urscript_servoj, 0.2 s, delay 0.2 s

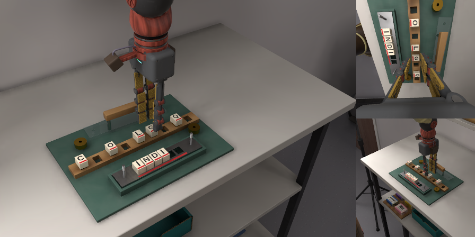R joints -4 26 28 86 0 39 89, 638 44 71, 0 0 -100, 100 9 0, 31. Torso joints 254. Camera 69 340 597, 65 -42 -64, -52 -86 3
servoj([-0.0709, 0.4609, 0.4865, 1.4990, 0.0000, 0.6861, 1.5505])
rq_move(196)
set_torso([0.254])

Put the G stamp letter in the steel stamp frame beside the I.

servoj([-0.0718, 0.4872, 0.4986, 1.4878, -0.0001, 0.6588, 1.5515])
